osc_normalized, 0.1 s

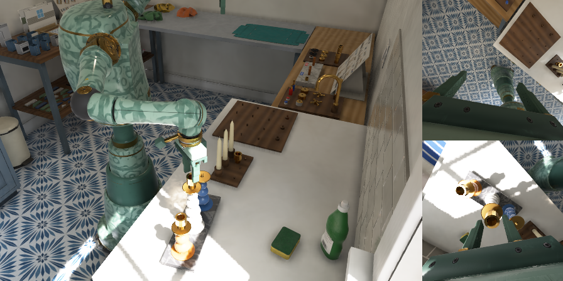R 352 -614 256, 0 0 -100, -49 87 0, 42. L 482 307 493, 1 0 -100, 0 -100 0, 110. Base. Camera 391 -1401 945, 2 81 -59, 100 -2 1

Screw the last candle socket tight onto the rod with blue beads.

[-0.026, 0.058, 0.035, 0.000, -0.001, 0.189, 0.26, 0.000, 0.000, 0.000, 0.000, 0.000, 0.000, -1.00, 0.000, 0.000, 0.000]
